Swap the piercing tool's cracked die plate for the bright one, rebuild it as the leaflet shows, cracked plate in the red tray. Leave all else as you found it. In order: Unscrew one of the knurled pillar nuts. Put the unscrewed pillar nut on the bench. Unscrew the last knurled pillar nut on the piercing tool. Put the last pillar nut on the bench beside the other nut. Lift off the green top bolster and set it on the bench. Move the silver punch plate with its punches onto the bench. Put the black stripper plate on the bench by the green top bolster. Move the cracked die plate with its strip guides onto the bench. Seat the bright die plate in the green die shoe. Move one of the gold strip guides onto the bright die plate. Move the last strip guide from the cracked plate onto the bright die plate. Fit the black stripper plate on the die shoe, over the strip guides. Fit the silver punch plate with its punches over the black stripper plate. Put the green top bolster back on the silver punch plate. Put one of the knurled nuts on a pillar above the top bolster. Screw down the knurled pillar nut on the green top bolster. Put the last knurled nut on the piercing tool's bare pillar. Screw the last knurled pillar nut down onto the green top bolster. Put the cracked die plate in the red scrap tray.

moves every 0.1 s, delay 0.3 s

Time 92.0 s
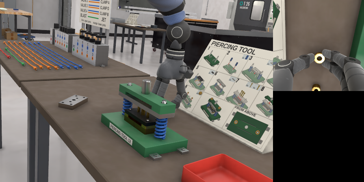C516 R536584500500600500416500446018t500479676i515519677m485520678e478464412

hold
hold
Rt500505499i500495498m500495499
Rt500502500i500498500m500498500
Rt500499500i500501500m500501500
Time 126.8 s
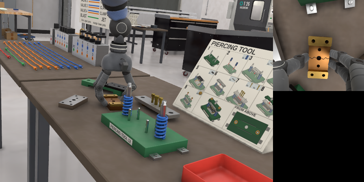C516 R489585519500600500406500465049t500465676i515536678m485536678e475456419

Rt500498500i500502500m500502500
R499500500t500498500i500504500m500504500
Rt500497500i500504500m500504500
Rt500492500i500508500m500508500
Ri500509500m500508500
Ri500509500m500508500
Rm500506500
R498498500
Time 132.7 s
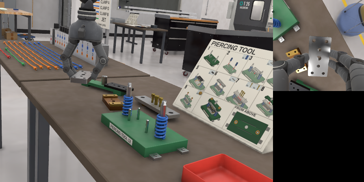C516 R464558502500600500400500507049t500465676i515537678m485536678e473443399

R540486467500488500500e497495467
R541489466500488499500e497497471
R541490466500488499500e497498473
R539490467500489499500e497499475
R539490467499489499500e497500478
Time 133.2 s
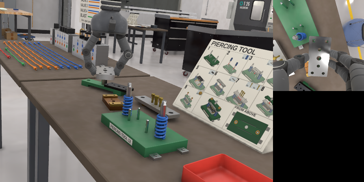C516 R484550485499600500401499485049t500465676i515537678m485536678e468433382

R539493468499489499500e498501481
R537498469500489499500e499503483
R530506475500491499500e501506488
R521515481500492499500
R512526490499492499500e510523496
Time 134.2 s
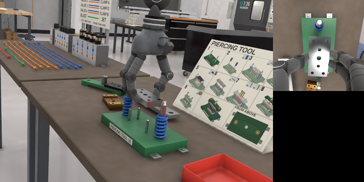C516 R514561458500600499413499451049t500465676i515537678m485536678e468439364

hold
hold
R499497501
R499499502
R498501502
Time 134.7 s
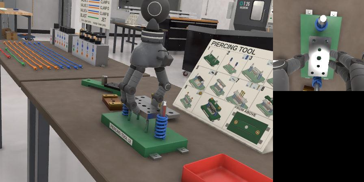C516 R514567458500600500415500447049t500465676i515537678m485536678e470443364

R497502501
R497502501
R498502501
R498503502
R498505502
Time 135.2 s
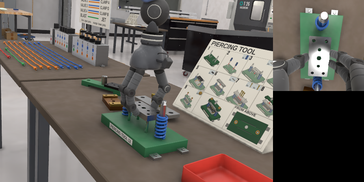C516 R514569458500600500415500447049t500465676i515537678m485536678e471444365

R498507502
R499497501
hold
R498498502
hold
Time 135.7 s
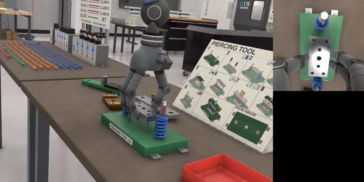C516 R514570458500600499415499447049t500465676i515537678m485536678e471445366

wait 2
R498497502
R497494502
R497491503
R497491502
hold
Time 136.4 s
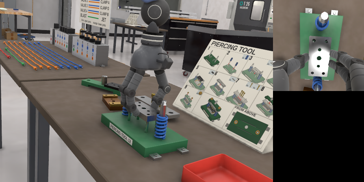C516 R514569458500600499415499447049t500465676i515537678m485537678e471445365

hold
hold
R499496501
hold
R499495501
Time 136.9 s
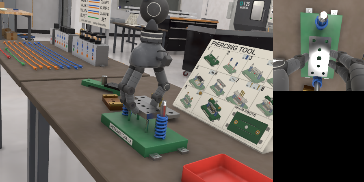C516 R513568459500600500415500447049t500465676i515537678m485537678e471444365

hold
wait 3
R498498500
R499501499
R499502499
R499502499
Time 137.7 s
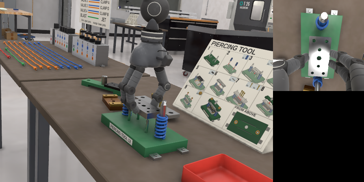C516 R513567459500600500415500447049t500465676i515537678m485537678e471444365

R499502500
R499504500
R499506500
R498509500
R499497500500500500500
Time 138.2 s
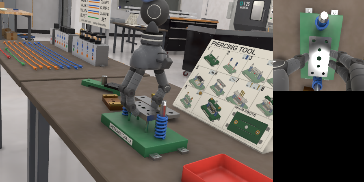C516 R514569459500600500415500447049t500465676i515537678m485537678e471445365

hold
hold
hold
hold
hold
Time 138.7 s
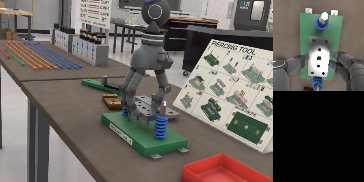C516 R514569458499600499415499447049t500465676i515537678m485537678e471445365

hold
R498498500
R499501500
R499503500
R499503501
R499502501
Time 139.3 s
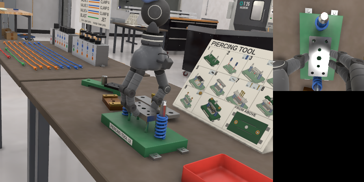C516 R514569458500600499415499447049t500465676i515537678m485537678e471445365

R499502501
R499503501
R499503501
R499502501
R499502501
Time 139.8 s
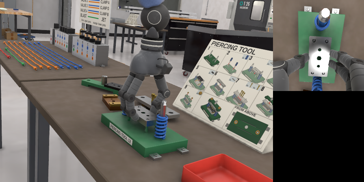C516 R514573458500600499415499447049t500465676i515537678m485537678e472447365

R499502501
R499502501
R499502501
R499503501
R499503501
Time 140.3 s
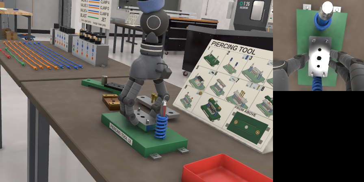C516 R514576458500600499415499447049t500465676i515537678m485537678e473449365

R499501501
hold
hold
R499496500
R499496500500500500500
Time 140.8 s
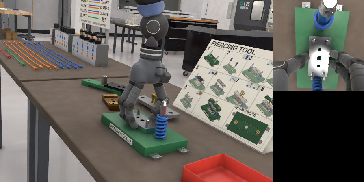C516 R514578458499600499415499447049t500465676i515537678m485537678e473451366

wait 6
R498498500t500529490i500475493m500476493
Rt500513497i500489498m500490498
Rt500499500i500501500m500501500
Rt500498500i500502500m500502500
Rt500498500i500503500m500503500
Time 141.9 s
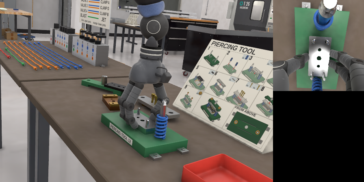C516 R514578458499600499415499447049t500465676i515537678m485537678e473451365

Rt500497500i500504500m500504500
Rt500492500i500507500m500507500
R499499501t500491500i500505500m500505500
Rt500494500
hold
R498497500
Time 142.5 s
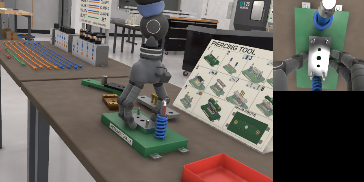C516 R514578458499600499415499447063t500458676i515543678m485543678e473451365

R498488501
R498476502501501499500
R497462506500503499500
R494453511500504500500
R490452519500503500500e493477513
